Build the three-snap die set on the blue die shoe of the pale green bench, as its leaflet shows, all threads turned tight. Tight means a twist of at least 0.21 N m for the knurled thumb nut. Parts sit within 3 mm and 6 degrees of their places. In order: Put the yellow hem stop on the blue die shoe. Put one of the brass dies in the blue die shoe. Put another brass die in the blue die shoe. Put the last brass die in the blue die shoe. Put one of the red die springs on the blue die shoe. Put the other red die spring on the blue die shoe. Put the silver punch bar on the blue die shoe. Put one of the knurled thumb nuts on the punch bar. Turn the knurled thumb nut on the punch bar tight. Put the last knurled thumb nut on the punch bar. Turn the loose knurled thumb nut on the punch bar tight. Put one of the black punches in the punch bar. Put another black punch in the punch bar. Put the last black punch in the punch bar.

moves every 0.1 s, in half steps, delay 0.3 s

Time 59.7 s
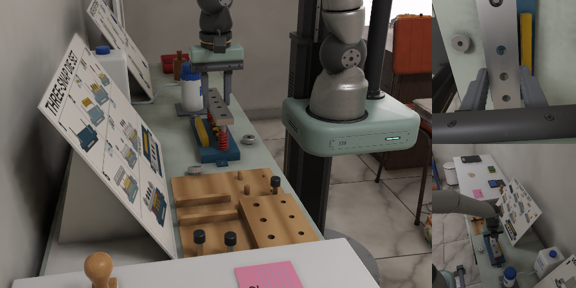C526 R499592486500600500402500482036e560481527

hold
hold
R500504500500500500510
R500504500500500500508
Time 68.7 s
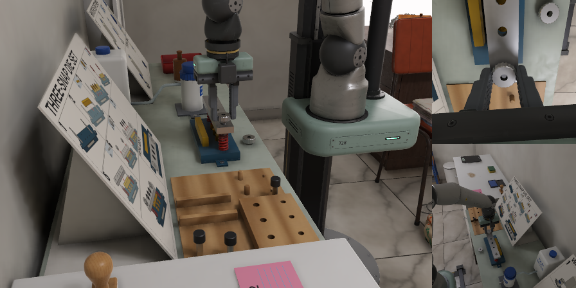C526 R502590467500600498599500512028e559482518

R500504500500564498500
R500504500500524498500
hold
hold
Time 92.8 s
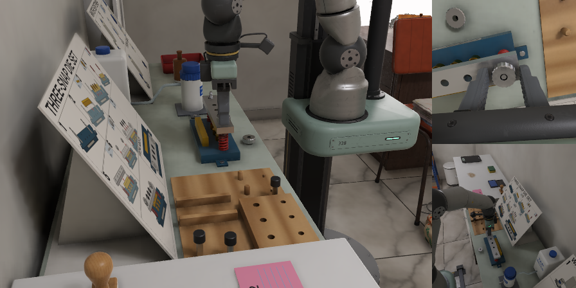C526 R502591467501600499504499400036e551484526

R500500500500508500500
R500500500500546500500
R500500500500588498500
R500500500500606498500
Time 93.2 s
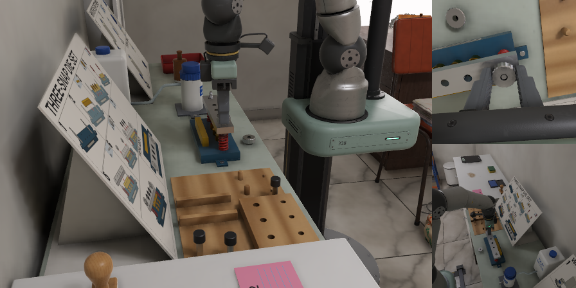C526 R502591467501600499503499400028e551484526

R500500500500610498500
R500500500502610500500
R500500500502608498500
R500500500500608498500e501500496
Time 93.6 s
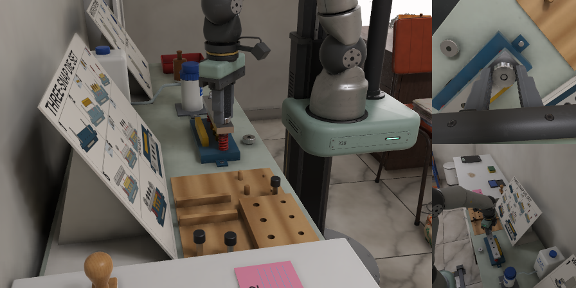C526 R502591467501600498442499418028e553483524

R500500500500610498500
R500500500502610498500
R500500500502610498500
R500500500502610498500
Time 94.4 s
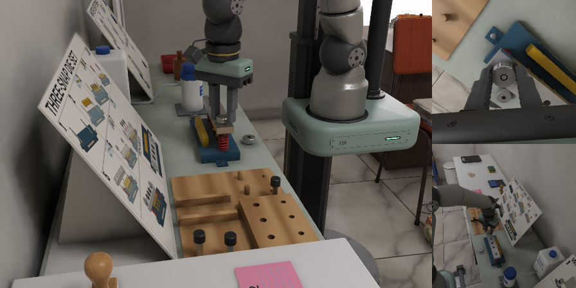C526 R502591467500600499424501565028e556483520

R502502500500608498500e500500500
R500502500500608498500
R500502500500610498500
R502502500500610498500
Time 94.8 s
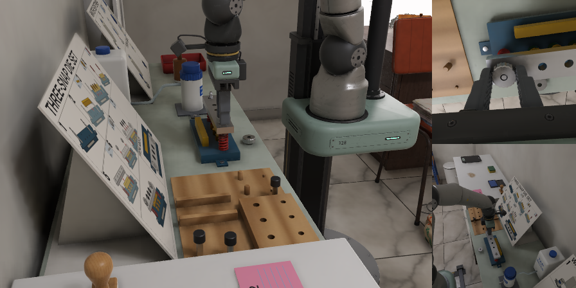C526 R502591467500600499497501600028e557483519

R502502500500610498500
R502502500500608498500
R500502500500608498500
R500502500500610498500
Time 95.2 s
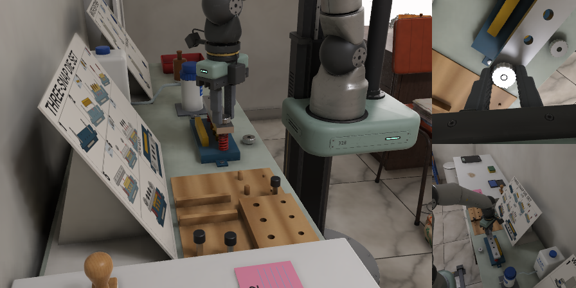C526 R502591467500600499572501569028e558483518

R500502500502604498500
R500500500502578498500
R500500500500550498500
R500500498500524498500
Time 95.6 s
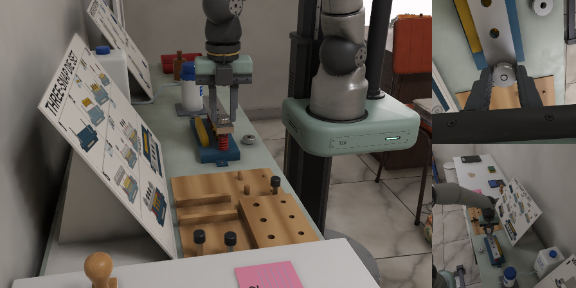C526 R502592467500600498600500494028e559483517

R500500500500508500500
hold
hold
R500500500500514500500
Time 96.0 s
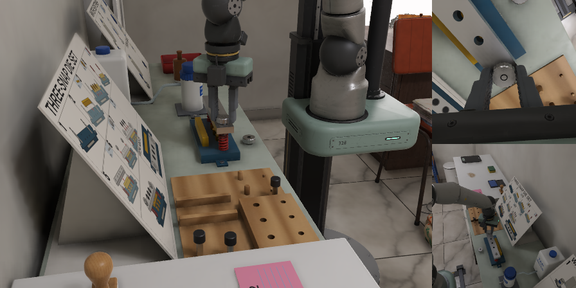C526 R502592467501600499593499464028e560483516

R500500500500524500500
R500500500500518500500
hold
hold
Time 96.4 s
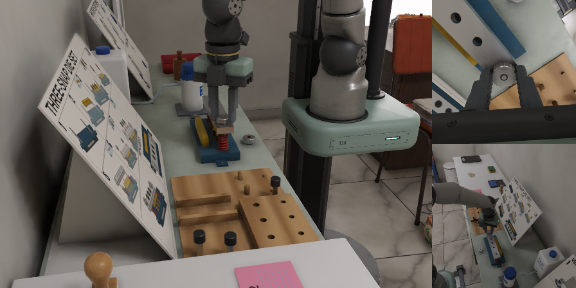C526 R502592467500600499591499458028e560483516

R500500500500502498510
hold
R500500500500502500500
hold
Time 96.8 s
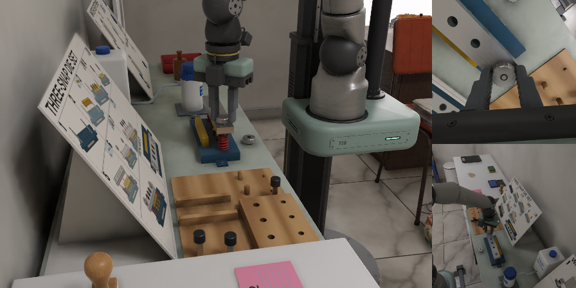C526 R502592467501600499589499454038e560483516

R500498500
R500484500500496500500
R502470502500490500500
R508472507500478500500
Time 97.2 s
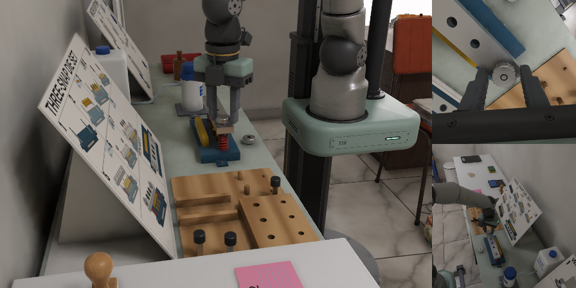C526 R502591467500600499588499453038e560483516

R511482514500468500500
R514492517500464500500
R516498519500464500500
R517502521502464500500
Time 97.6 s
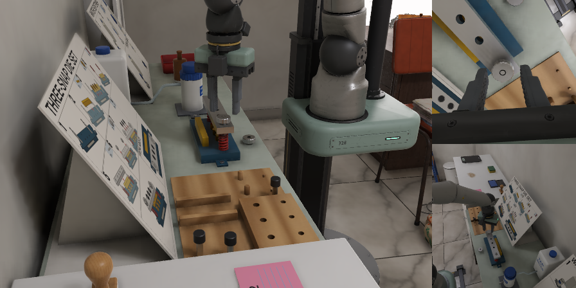C526 R504586468501600499594499467038e563481519

R517502521502464500506
R517506521500464500500
R516506519500464500500
R516508519500464500500
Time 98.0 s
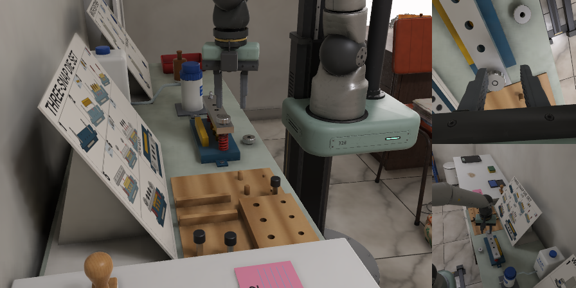C526 R507586472501600499600499491038e566481522

R516508519500464500500
R517508521500464500500
R514510519500466500500
R514512517500466502500
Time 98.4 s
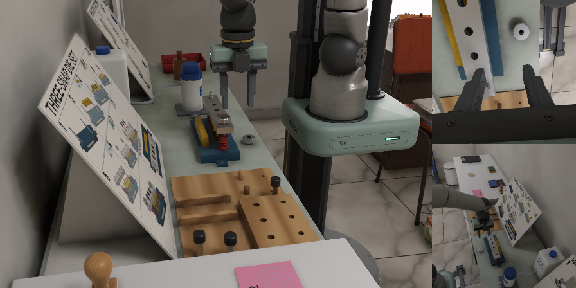C526 R511588476501600499598499519044e569480524

R514514517500464502500
R514516515500464500500
R514518515502464500500
R511520512500464500500
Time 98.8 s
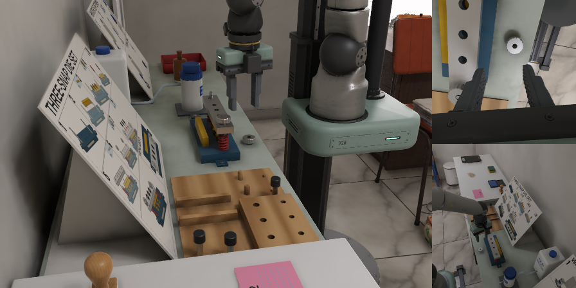C526 R514590481500600500588500548044e572479528

R508524508500466500500
R504528507500472500500
R503530503500478500500
R500520502500488500500
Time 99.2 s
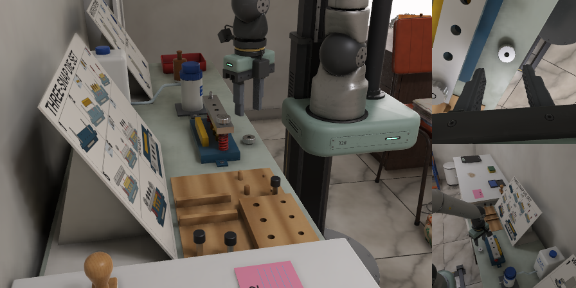C526 R517595484500600500572500570044e572479527

R500506500
hold
hold
R500532498
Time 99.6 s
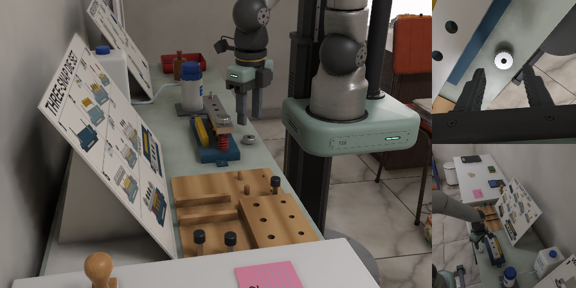C526 R517599484500600500564500577044e570480526

R500562500
R500558500e457510473
R502538502e468508485
R500522500
R500514498
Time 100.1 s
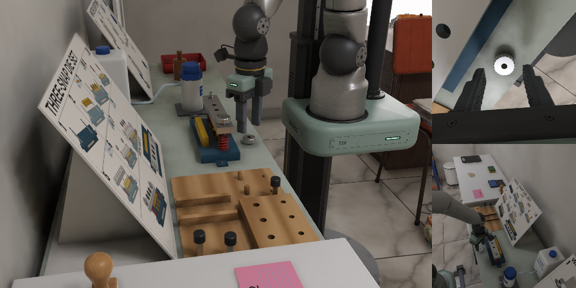C526 R517608484500600500564500577044e563481521

R500506500
hold
hold
R500500500500500500460
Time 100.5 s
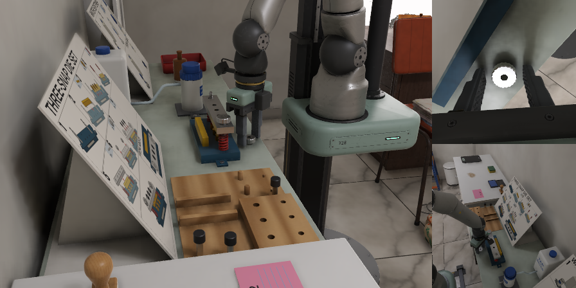C526 R517612484500600500564500577044e560482519

R500500500500500500460
R500500500500500500460
R500500500500500500490
R500500500500500500490
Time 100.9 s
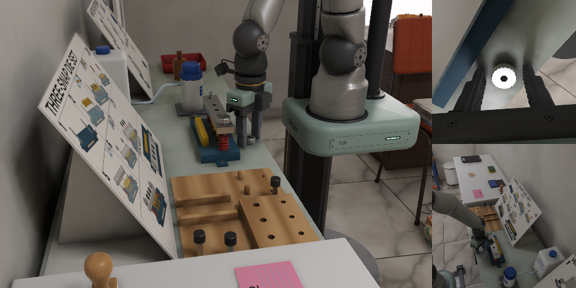C526 R517612484500600500564500577042e560482519

R500500500500500500490
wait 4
R500480500
R500458500500498500500
R498438502500488500500
R495426503500478500500
R490420510500472500500
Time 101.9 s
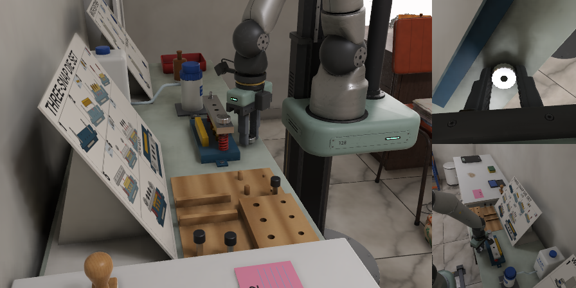C526 R517611484500600500564500577028e562482520

R482424518500468500500
R470436529502466500500
R460448540502466500500
R449464548500466500500
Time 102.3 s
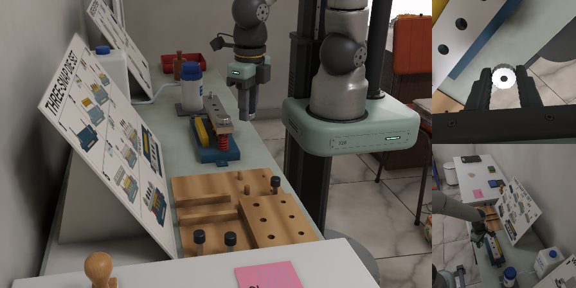C526 R516595485500600499552501585028e572479528

R445476555500464500500
R443488558502464500500
R446496555502466500500
R460516540500474500500
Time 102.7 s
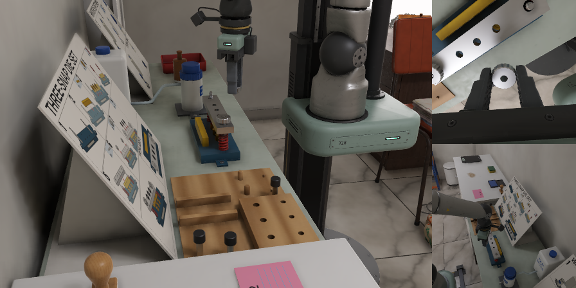C526 R506583495500600499525501597028e575479532

R475532524500482500500
R488526511500490502500
hold
hold
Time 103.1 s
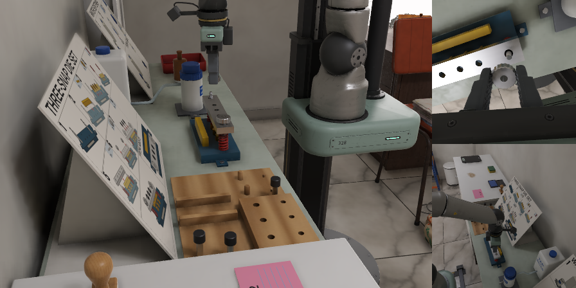C526 R497583505501600500504500600028e570479531

hold
R502506498
R502512498
R500514498
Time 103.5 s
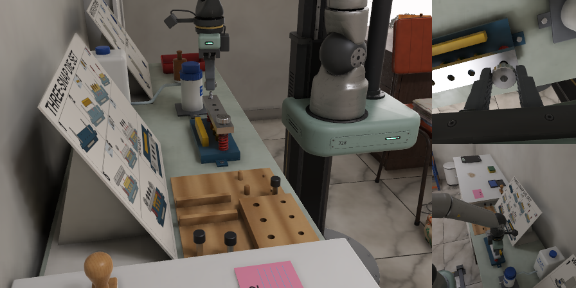C526 R495586506500600500500500600028e568479530

R500514500
R500516500
R500516500
hold
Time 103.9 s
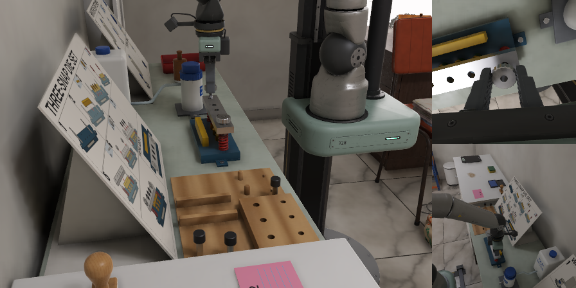C526 R495589506500600500500500600028e567480529

hold
R500504498500546500500
R500504498500592500500
R500504498500608500500
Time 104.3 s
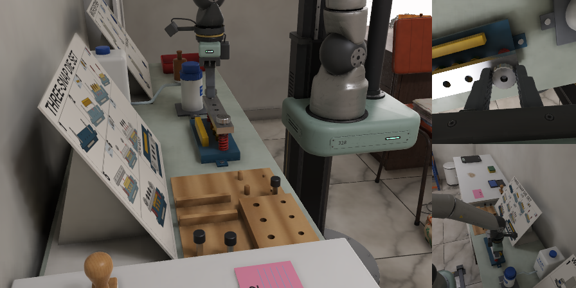C526 R495591506500600500500500600028e566480528

R500504498500610500500
R500504498500612500500
R500504498500612500500
R500504498500610500500
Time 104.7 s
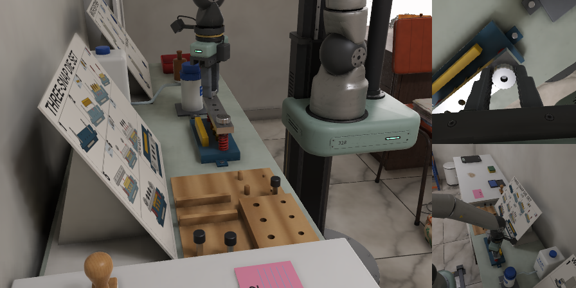C526 R495591506500600500552500586028e566480528

R500504498500612500500
R500504498500612500500
R500504498500612500500
R500504498500612500500
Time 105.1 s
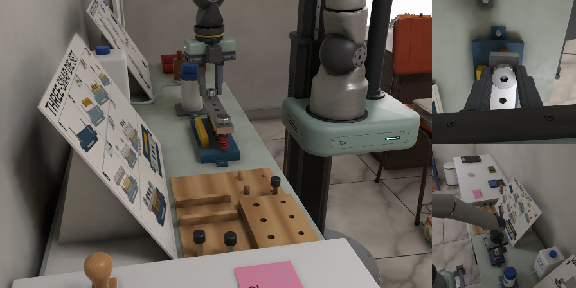C526 R495591506500600500598500519028e566480528

R500504498500604500500
R500504498500564500500
R500504498500522500500
hold
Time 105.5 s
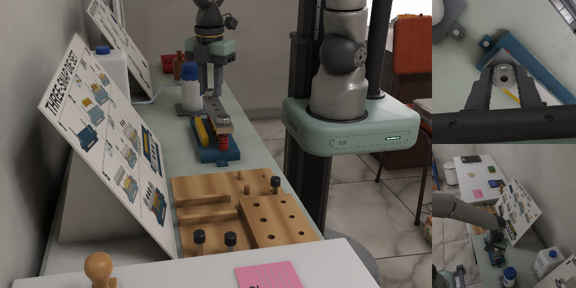C526 R495591506500600500580500440028e566480527

hold
R500502498500502500510
R500498498500494500509
R500498498500454500500
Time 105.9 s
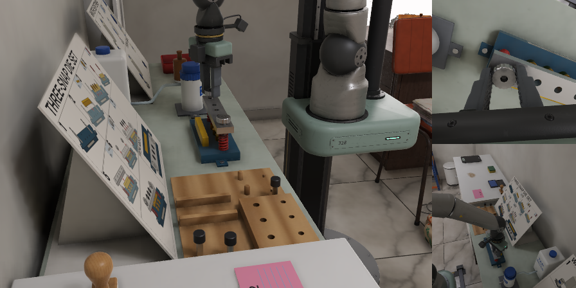C526 R496591506500600500560500420028e566480527

R500498500500412500500
R498500500500394500500
R500500500498390500500
R500500500498390500500
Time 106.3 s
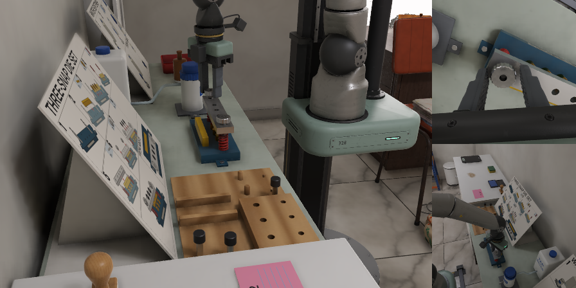C526 R495591506501600500570500429037e566480527

R500500500500390500500
R500500500500390500500
R500500500500390500500
R500500500500390500500
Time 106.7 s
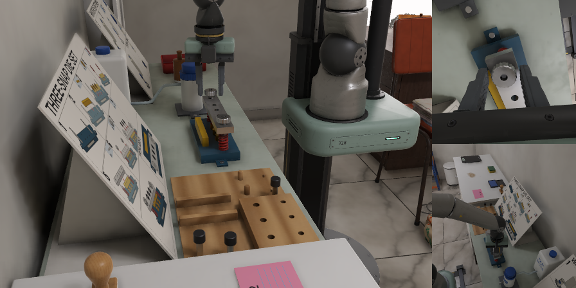C526 R495591506500600500600500504037e566480527

R500500500500390500500
R500500500500390500500
R500500500500392500500
R500500500500390500500
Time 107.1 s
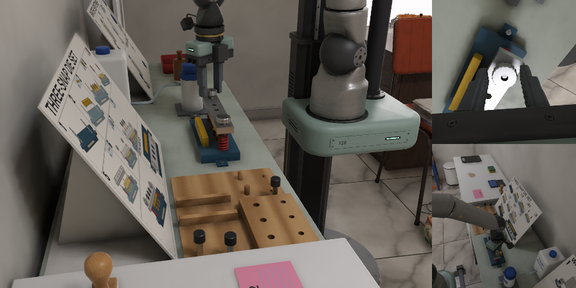C526 R495591506500600500564500577037e566480528

R500500500500390500500
R500500500500390500500
R500500500500390500500
R500500500500390500500
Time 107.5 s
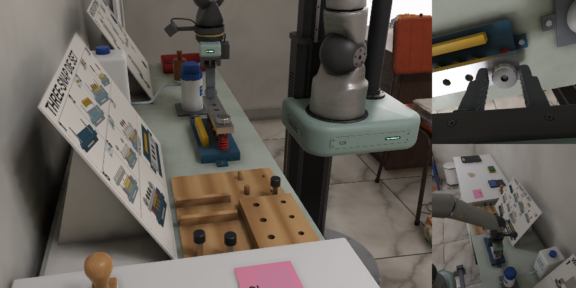C526 R495591506500600500486500599037e566480528

R500500500500390500500
R500500500500390500500
R500500500500390500500
R500500500500390502500e498500509
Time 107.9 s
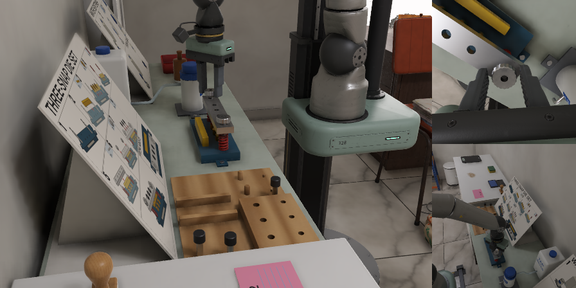C526 R495591506500600500417501556037e566480528

R500500500500390502500
R498500502500390500500
R500500498500390500500
R500500500500390500500
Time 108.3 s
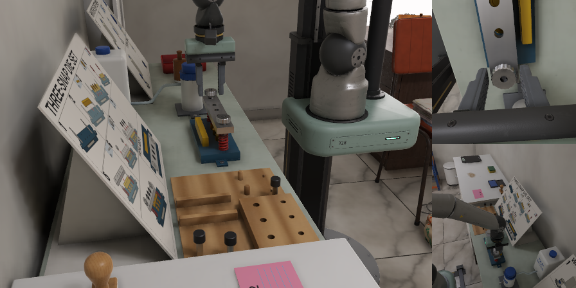C526 R495591506500600500406500467037e566480529

R500500500500396500500
R500500500500426500500
R500500500500458500500
R500500500500474500500
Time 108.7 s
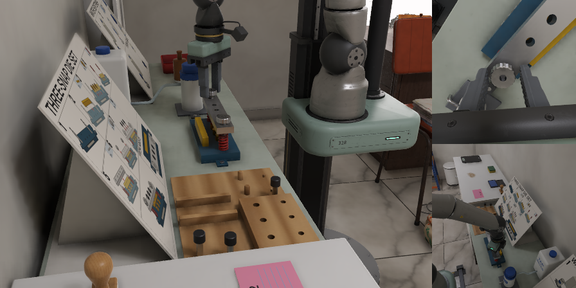C526 R495591506500600500453500412037e565480529

R500500500500476500500
R500500500500476500500
R500500500500476500500
R500500500500476500500
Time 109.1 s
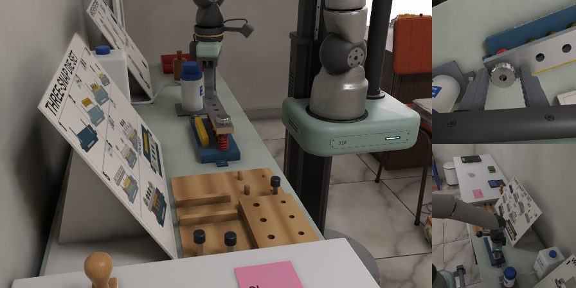C526 R495591506500600500494500400037e565480529

R500500500500476500500
R500500500500478500500e498502509
R500500500500488500500
hold
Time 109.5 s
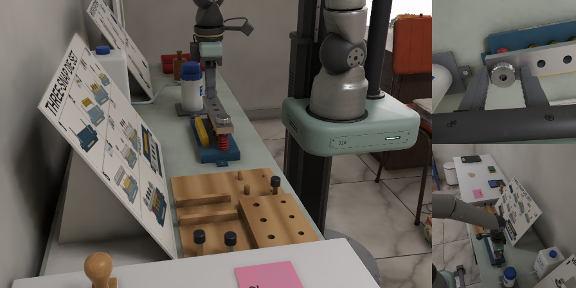C526 R495591506500600500511500401037e565480529

hold
R500500500500500500463
R500500500
hold
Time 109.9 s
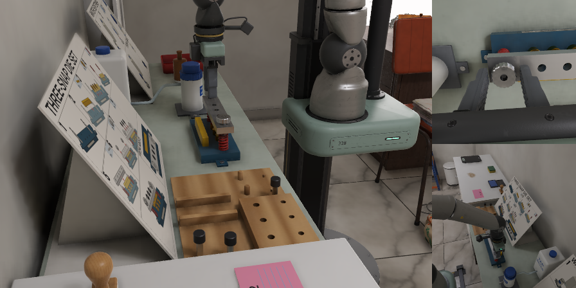C526 R495591506500600500521500402037e565480530

hold
R500500498500514500500
R500500500500556500500
R500500500500592500500
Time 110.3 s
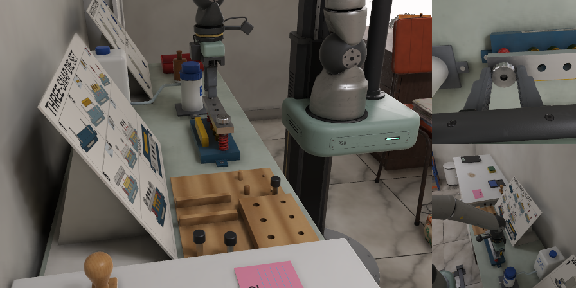C526 R495591506500600500521500402029e565480530

R500500498500608500500
R500500498500610500500
R500500498500610500500
R500500498500610500500
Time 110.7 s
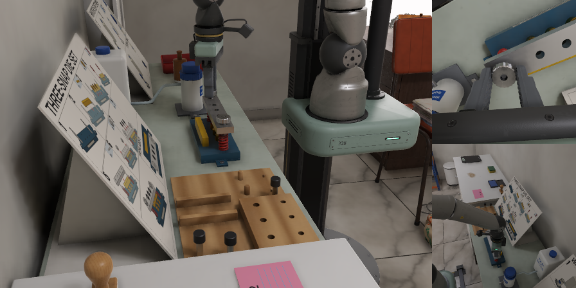C526 R495591506500600500472500404029e565480530

R500500498500610500500
R500500498500610500500
R500500498500610500500
R500500498500610500500
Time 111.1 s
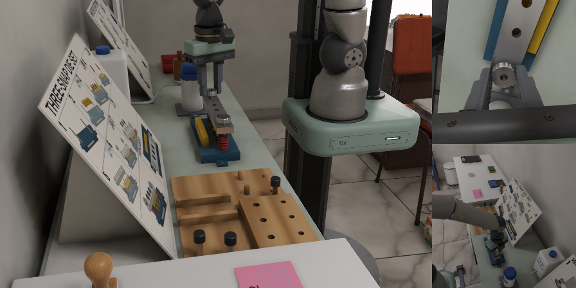C526 R495591506500600500410501456029e565480530

R500500498500610500500
R500500498500610500500
R500502498500610500500
R498502498500610500500
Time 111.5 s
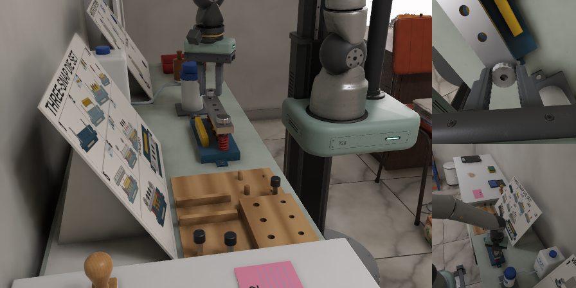C526 R496591506501600500412500547029e565480529

R498502498500610500500
R498502498500610502500
R498502498500610502500
R498502498500610500500
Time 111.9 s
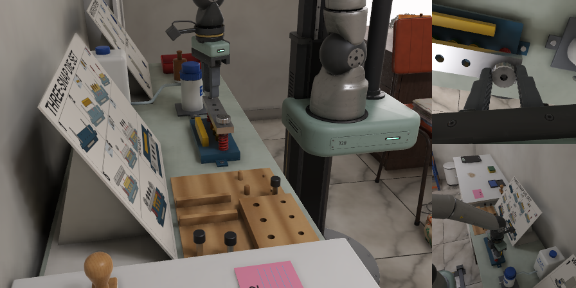C526 R496591506501600500466500594029e565480529

R498500498500610500500
R498502498500610500500
R498502498500610502500
R498502500500610502500
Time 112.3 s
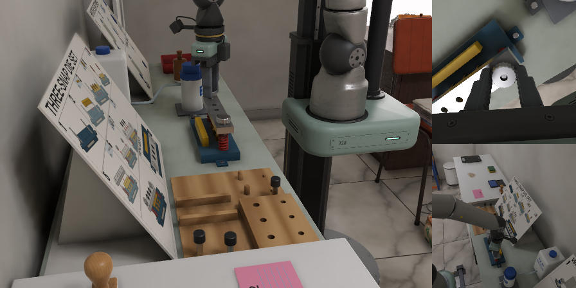C526 R496591506501600500547500588029e565480529

R498502500500610500500e497500505
R500502500500610500500
R500502500500610500500
R500502500500610500500
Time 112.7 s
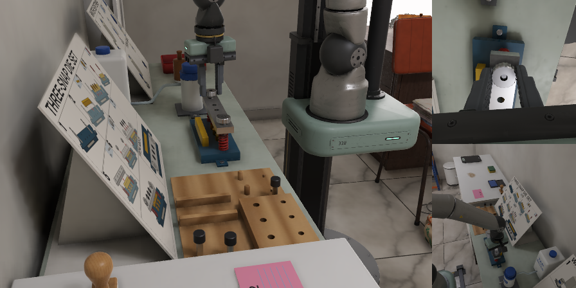C526 R495591506500600500599500514029e565480529

R500502500500610500500
R500502500500596500500
R500500500500556500500
hold
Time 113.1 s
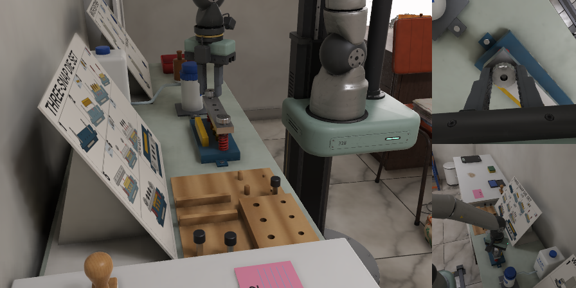C526 R495591506500600500577500436029e565480529

hold
R500500500500500500510
R500500500500500500508
R500500500500498500500
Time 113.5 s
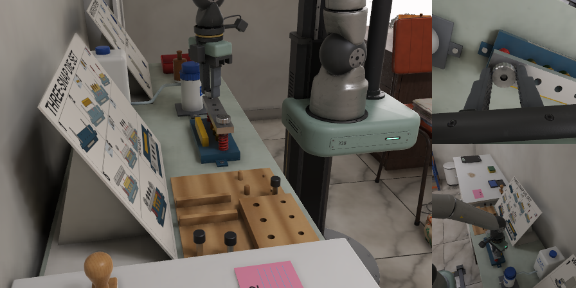C526 R495591506500600500559500419029e566480529

R500500500500466500500
R500500500500422500500
R500500500500398500500
R500500500500392500500
